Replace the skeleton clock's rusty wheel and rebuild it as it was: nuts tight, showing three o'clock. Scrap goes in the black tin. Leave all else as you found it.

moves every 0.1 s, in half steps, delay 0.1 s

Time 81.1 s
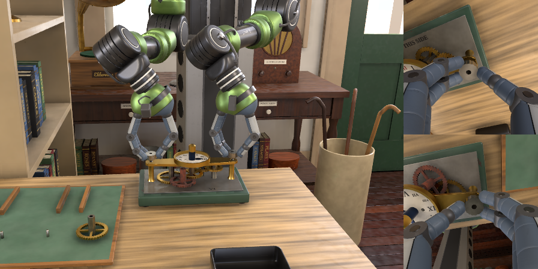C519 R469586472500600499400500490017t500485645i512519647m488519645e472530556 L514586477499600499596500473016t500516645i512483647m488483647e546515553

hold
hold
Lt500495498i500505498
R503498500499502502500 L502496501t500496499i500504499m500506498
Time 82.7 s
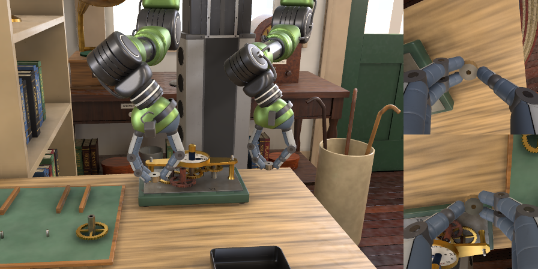C519 R474589444500600500400500493017t500485645i512518646m488518646e468526529 L536598485500600500596500472016t500516644i512483646m488483647e559524565

R502598497497484500500 L501546506
R500574503 L500526503
R502548504
R502526501 L502506501
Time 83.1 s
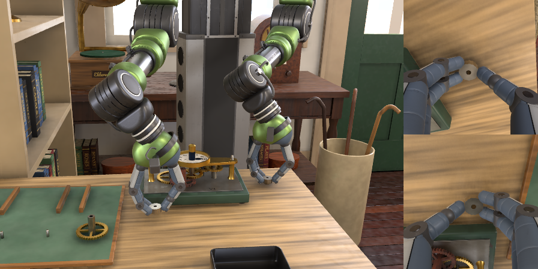C519 R474604442500600500401500485017t500485645i512518646m488518646e467523522 L536606485500600500596500471016t500516644i512483646m488483647e558523563

R502512501500498500500t500505498i500493498m500498499 L502504501
R500506503t500504498i500494498m500499499 L500504503t500495498i500504499m500505498
R500504503 Lt500499500i500501500m500502500
Rt500504499 Lt500501500i500499500m500499500
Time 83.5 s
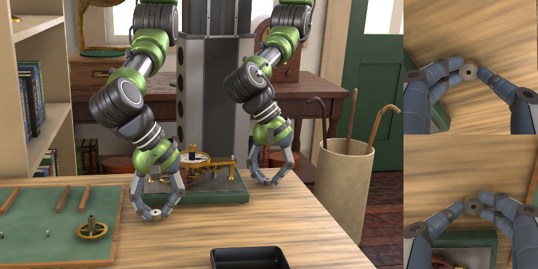C519 R474606442500600500401500484017t500484645i512518647m488518646e467522521 L537606485500600500596500471017t500517644i512483646m488483647e558523563

L500500503t500502500i500498500m500498500
Lt500503500i500496500m500496500
hold
Lt500502500m500497500
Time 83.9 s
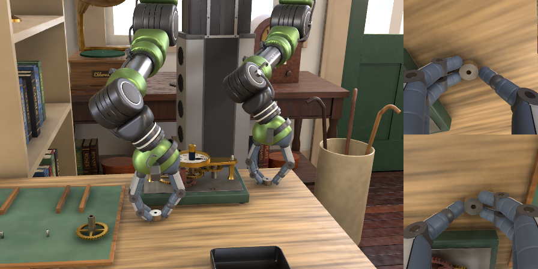C519 R474606442500600500401500484017t500484645i512518646m488518645e467522520 L536606485500600500596500471022t500519645i512480647m488480647e558523563

Lt500502500
Rt500503499i500496499m500499500 L502502501
Rt500501500i500499500 L502506501t500502501
Rt500499500i500501500m500501500 L502510501
R502504501t500498500i500502500m500502500 L500510503
R502508501t500496500i500503500m500504500
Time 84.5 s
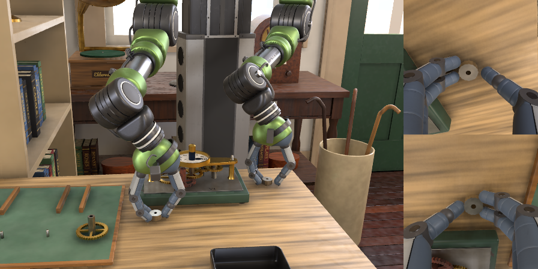C519 R474606442500600500401500484019t500483645i512519647m488519646e467522520 L536607485500600500596500471027t500523645i512479647m488478647e558522562

R502508501t500497500
Rt500496500i500501500m500502500
Rm500499500
Rt500497500i500501500
Rt500497500
